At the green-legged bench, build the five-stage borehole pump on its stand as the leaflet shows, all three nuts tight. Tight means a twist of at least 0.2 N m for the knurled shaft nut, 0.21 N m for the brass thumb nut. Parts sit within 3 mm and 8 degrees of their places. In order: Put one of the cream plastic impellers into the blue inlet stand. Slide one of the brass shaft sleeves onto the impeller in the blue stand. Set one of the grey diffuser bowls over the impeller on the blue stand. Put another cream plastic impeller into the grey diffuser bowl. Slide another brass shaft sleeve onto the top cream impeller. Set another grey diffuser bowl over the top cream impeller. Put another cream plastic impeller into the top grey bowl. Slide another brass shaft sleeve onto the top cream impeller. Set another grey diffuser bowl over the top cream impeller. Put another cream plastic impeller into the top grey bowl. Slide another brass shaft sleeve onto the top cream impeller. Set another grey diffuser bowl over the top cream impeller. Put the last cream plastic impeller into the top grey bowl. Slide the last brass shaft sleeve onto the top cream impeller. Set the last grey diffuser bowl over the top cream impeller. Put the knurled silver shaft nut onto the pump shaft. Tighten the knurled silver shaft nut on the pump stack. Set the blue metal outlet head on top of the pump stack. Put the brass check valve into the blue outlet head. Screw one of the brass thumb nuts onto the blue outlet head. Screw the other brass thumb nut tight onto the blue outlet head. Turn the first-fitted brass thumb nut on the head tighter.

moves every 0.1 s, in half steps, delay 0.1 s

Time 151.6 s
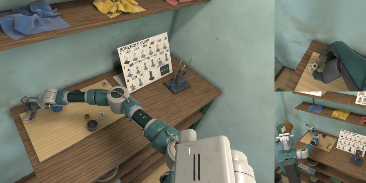C547 R385712386461587468437500578025t515519624i515574625m506543575r490540566l478539560e502654373

R497528490
R501516494
hold
hold
R503498498
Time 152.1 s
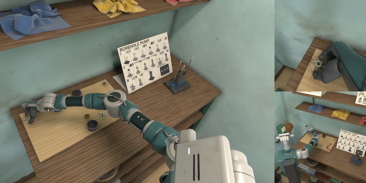C547 R384717385462587468437500577025t515519624i515574625m506543575r490540566l478539560e500657370

Rt500505500i500495500
hold
Ri500495500
Rt500504500i500495500
Ri500495500
Rt500503500i500495500
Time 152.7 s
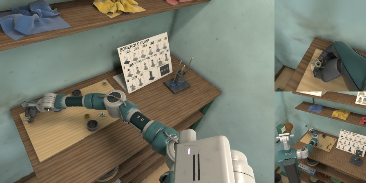C547 R384717385462587468437500577016t515525624i515568625m506543575r490540566l478539560e499657370

Rt500501500i499500500
Rt500503500i500496499m500500499l501500499
Rt501508498i501491497m500500497r500500497l501500498
Rt501511497i502488496l501500497
Ri502488497m500500497r500500497
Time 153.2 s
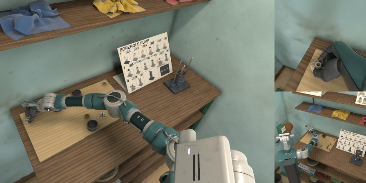C547 R384717385462587468437500577015t515525624i515567625m506544573r490540565l479539559e499657370

Rm500500497r500500497l501500497
Rm500500497r500500497
Rm500500497r500500497l500500498
Rm500500497r500500497l500500498
R504486495
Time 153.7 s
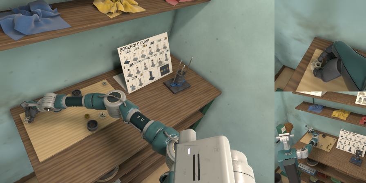C547 R384717385462587468437500577015t515525624i516567626m507544568r490540560l479539555e500657370

R504466495m500500497r500501497l500501498
R518444502501502502500
R544432513501510502500m500500497l500501498
R572432527500518500500e564454558
R590444536500524500500m500501498r499501499l500501499
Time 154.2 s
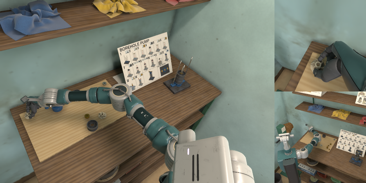C547 R389706387459586470440500580015t515525624i516567626m507544564r491541557l479541552e505652376

R601456538500526500500
R604460538500526500500
R603458539499526498500r500502499
R603458539499528498500
R603458539499528498500
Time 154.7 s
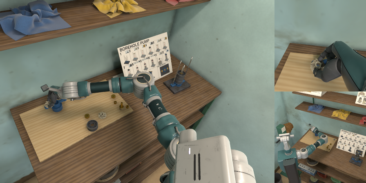C547 R414695398454586480461500592016t515525624i516567626m507545563r490542556l478541551e528644389

R603460539502528499500
R604460541502528499500
R604460541499526498500
R603458539499526498500
R603460539499528498500
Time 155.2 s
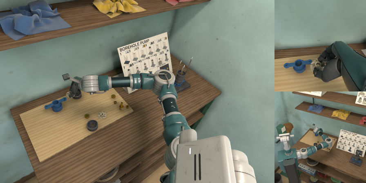C547 R440685409450586492484500599016t515525624i516567626m507545563r490543556l478541551e550643394

R603458539500528500500
R604460541499528498500
R603460539499528498500
R603460539499528498500
R603458539500528500500
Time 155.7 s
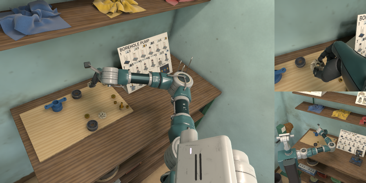C547 R466675419450586504509500600016t515525624i516567626m507545563r490543556l478541551e569643394

R603458539502528499500
R603460539500528497500e557518483
R601460541499528498500e554522483
R601460541500526500500e549524482
R600460539500526500500
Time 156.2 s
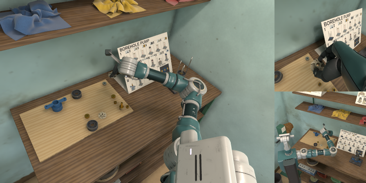C547 R492665431452586517533500594016t515525624i516567626m507545563r490543556l478541551e585647390

R601460538500528500500
R601458538500528500500
R600460539500528500500
R598460540500528497500e523510488
R598464540500528497500e523506488
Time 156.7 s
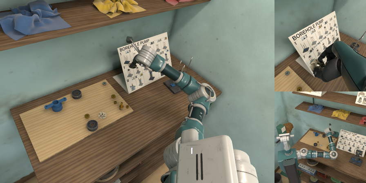C547 R518655442458586527555500584016t515525624i516567626m507545563r490543556l478541551e596650385

R600470539500526500500e536492481
R601480541500524500500e548476475
R601486541502524499500
R598496540502522499500
R595504540500518500500
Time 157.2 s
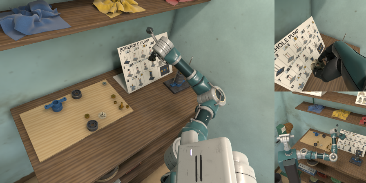C547 R545649453465587536572500570016t515525624i516567626m507545563r490543556l478541551e605648380

R595514540500516500500e531508475
R595514540502518499500e526512478
R594514538503518500500e523508481
R594516538502518499500e522506482
R594512538500516500500e517500485
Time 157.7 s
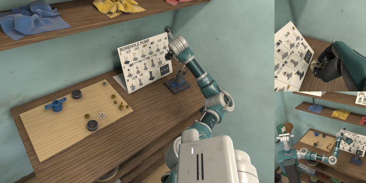C547 R570653464471587541581500558016t515525624i516567626m507545563r490543556l478541551e613649374

R593514539500516500500e510502490
R593512539500516500500e503500498
R591514538502516499500e503498498
R579512531502516499500e498500501
R559508524502512499500
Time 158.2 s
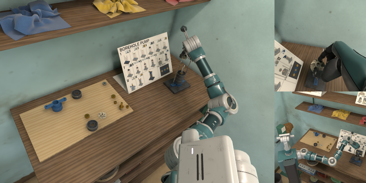C547 R594657474477587544589500546016t515525624i516567626m507545563r490543556l478541551e616649372

R533504515502508499500
R514500505
hold
hold
hold
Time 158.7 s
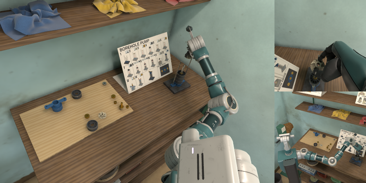C547 R601658477479586546591500542016t515525624i516567626m507545563r490543556l478541551e616649372

R496500498
R492500499
hold
hold
hold
R497516500
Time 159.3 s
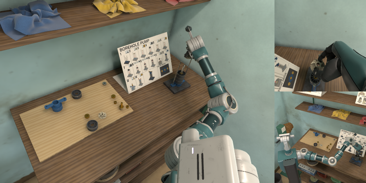C547 R601658477479586546591500542016t515525624i516567626m507545563r490543556l478541551e615649372

R498536501498500501500
R498552501
R499556498500500500500e502524496
R498546497
R498530497
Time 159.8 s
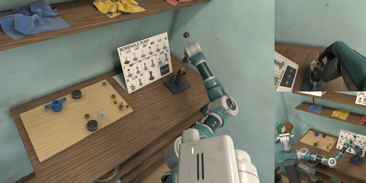C547 R601669478479587545591500542016t515525624i516567626m507545563r490543556l478541551e617652370

R498520497
R498518497
R498518497
R498520497
R498524497
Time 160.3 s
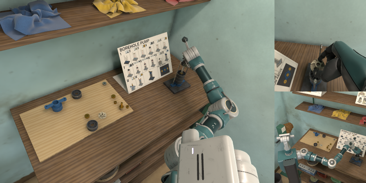C547 R600674478479587545591500542016t515525624i516567626m507545563r490543556l478541551e617654369

R498530497e497516500
R498538497e496520501
R496546498e498520497
R498548497e497516500
R498546497e497514500
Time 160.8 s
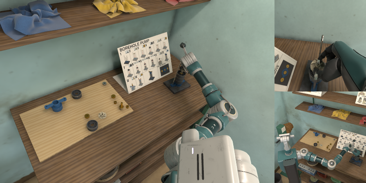C547 R600684478479587545591500542016t515525624i516567626m507545563r490543556l478541551e618657368

R498536497e497512500
R498522497i501489497
R498508497t500508499i500493498m500500502r500499502l500500501
R498502497t500501499i500500499m500499507r500498506l500499503
Rt500497500i500505500m500499507r500499506l501498507
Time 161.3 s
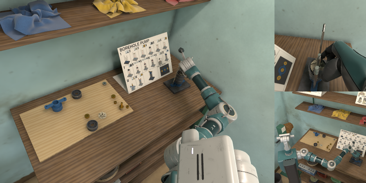C547 R600691477479587545591500542016t515525624i515567625m507545564r490542557l478541552e618660367

Rt500496500i500506500r500498508l501498506
Rt499495500m500500502r500499505
Rm500500502r500499503l500500502
Rm500500504r500500501
Rt499498501l500500501
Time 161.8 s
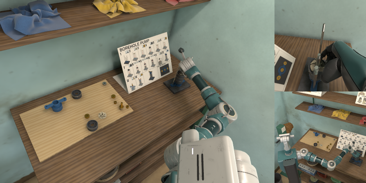C547 R600691477479587545591501542021t515521624i515572625m507543571r490540565l479539559e618660367

hold
hold
R500482493t499500500
R504460485t500503500i500498500
R507428475t500505500i500495500e510484493
R506408471e508478497
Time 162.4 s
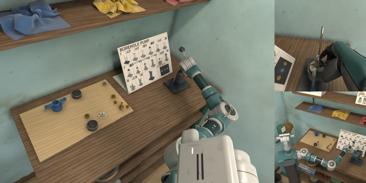C547 R601688476479587545591501542022t515521625i515573625m507543574r490540566l479539559e619659366

R498396477500498500500i500498500e501472504
R483400480500492500500t501508499i501494499m500500499r500500499l500500499e497468510
R455442471500480500500t500502500i500498500m499500500r500500501l501500500e503490498
R430490454500468500500t500499500i499500500e513512483
R417528444500462500500m500500501r500500501l500500501e519530472
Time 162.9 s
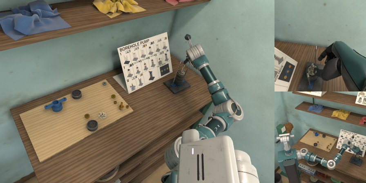C547 R598666470476587544588500547010t516529624i516566625m506543573r490540565l479539559e621653365

R415542443500462500500
R415548443500462500500
R415548443500460500500e513528473
R415548443500460500500e510532476
R413548444500460500500e506528481
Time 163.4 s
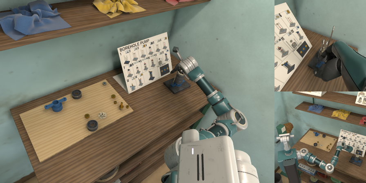C547 R577675456463587534568500574015t515526625i515568625m506543574r490540566l478539560e626660357

R416550445500462500500e504522485
R416548445500462500500e502518489
R416548445500462500500e500518493
R413548444500460500500e496516498
R413548444500460500500e494514502
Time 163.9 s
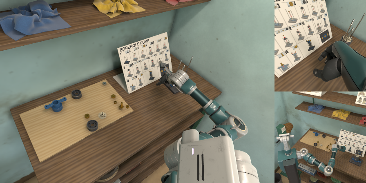C547 R555688441454587520539499592015t515526625i515568625m506543574r490540566l478539560e627665353

R413548444497460500500e491512509
R413548444497462500500e488510514
R413548444500462500500e486506518
R417546447500462500500e482506520
R422544450500464500500
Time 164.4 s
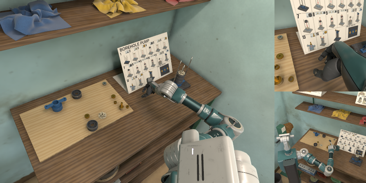C547 R533700427450587503505500600015t515526625i515568625m506543574r490540566l478539560e625668355

R436534460500472500500
R456524470500482500500
R477510485500490500500
R493502493
hold
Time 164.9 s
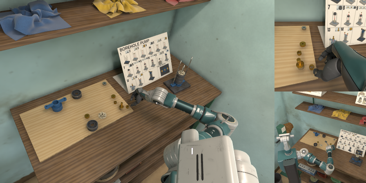C547 R519708418451587492484500599015t515526625i515568625m506543574r490540566l478539560e622668360

hold
hold
hold
R500500500
hold
hold
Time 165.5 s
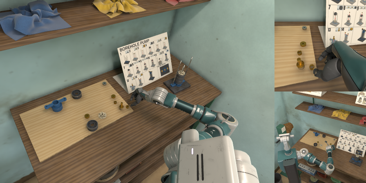C547 R519708418451587492484500599015t515526625i515568625m506543574r490540566l478539560e622668360

hold
R489510495
R483522493e487518507
R474532492
R475534493
R483532493501500502500
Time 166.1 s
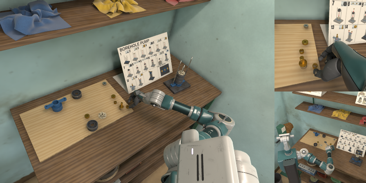C547 R515713417451587492483500599015t515526625i515568625m506543574r490540566l478539560e620671361

R492528496
R498516497
hold
hold
Rt500506500i501495500
hold
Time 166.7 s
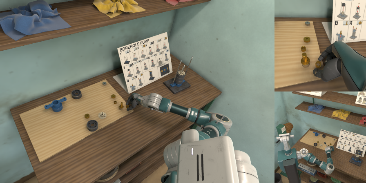C547 R514717417450586492484500599015t515526624i515568625m506543574r490540566l478539560e618673362

Ri500495500
Rt499505500i500495500
Rt499506500i500495500
Ri500495500
Rt499503499i500498500
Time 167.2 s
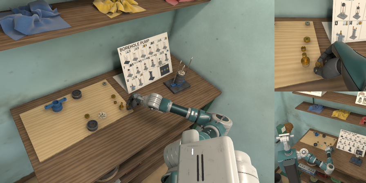C547 R514717416450586492484500599006t516531625i515561626m506543574r490540566l478539560e618673362

Rt500508497i501494498m500500499r500500499l501500499
Rt500512496i501490496m500500497r500500497l501500497
Rt500514496i502489496
Rt500511497i501491497m500500497r500500497l501500497
Rt500512496i501490497m500500497r500500497l501500497
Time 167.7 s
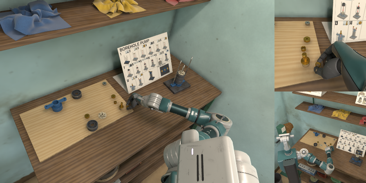C547 R514718416450586492484500599004t516532625i516560625m507544572r490540564l479539557e618673362

Rt500509497i501494498m500500497r500500497
Rt500506498i501496499m500500497r500500497l500500498
Rm500500497r500501498l500501499
R499490498
R502472499500502500500l500501500e501494502
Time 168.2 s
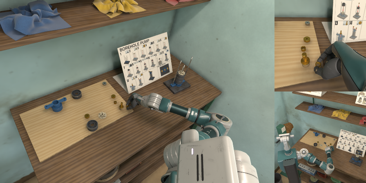C547 R514718416450586492484500599005t516532624i516561626m507544567r491540560l479540554e618673362

R515452507500506500500e506490498
R536440523500516500500e513488491
R557436538500524500500e519484486
R566434544500528500500e518488484
R570436546500528500500e515490487
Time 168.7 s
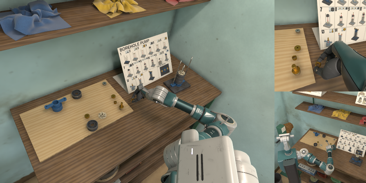C547 R523705423450586498496500600005t516532624i516561626m507544567r491541560l479540554e621670360

R570436546500530500500i500494498r499501500e512490489
R568436547500530500500t501507499i501493498r499501499l500500499e508488494
R568436547500530500500t501508498i501491497m500501499
R568436547500530500500t500507498i501493498m500501498r500501498l500501498
R568436547500530500500t500506498i501494498m500500499l500500499e504484505
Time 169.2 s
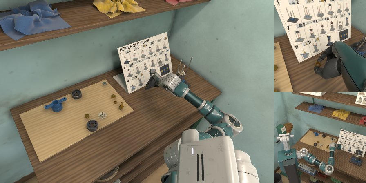C547 R541688435451586511522500598005t516532625i516560625m507544566r490541559l478541553e624667357

R568436547500530500500e498484511
R568436547500530500500t501507498i501493498l500500501e496478515
R567436545502530499500t501509498i501492498e495476516
R566436546502528499500t501507498i501493498m500500499l500501500e491476519
R566436546502528499500t501508498i501492498e488472524
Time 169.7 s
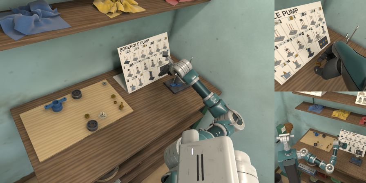C547 R560672448455586523547500588005t516532624i516560625m507544565r490542558l478541553e625662359

R567438548500530500500t501507499i501493498r500501499l501500499e488472524
R568442547500530500500t500508498i501492497e484472526
R571450550500530500500t500510498i501491497m500501499e485474523
R575464552502528499500t501511497i502490497r500500499l500500499e485472523
R576478554502528499500t501512496i502489496m500501499e484480522
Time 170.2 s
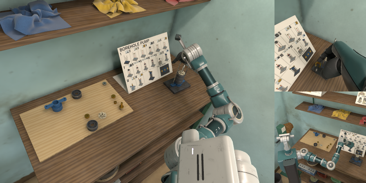C547 R579658462462586534568501574005t515532625i516560625m507545564r490543557l479541552e622655364

R576492554502526499500m500500499e484486519
R572504552502522499500e482490520
R562510544500518497500
R546508533500514500500
R528504519502510499500
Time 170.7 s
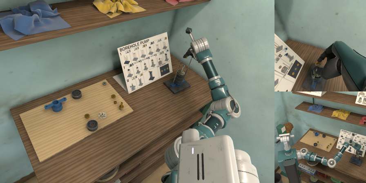C547 R597658475470587540581501559005t516533624i516560625m507545563r490543556l478541551e618651369

Rt501510497i501491497
Rt501506499i501494499
R496500498t501505499i501495499m500499502r500500501l500500501
Rr500499502l501500502
R497510500m500499503l501499502
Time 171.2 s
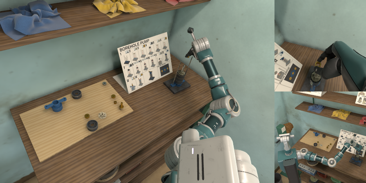C547 R600658477472587541582500557005t516532625i516561625m507545563r490543556l478541551e618650369

R496528501i500494498r500500502
R497544500
R497554500e501526494
R499550498e499528496
R498538497
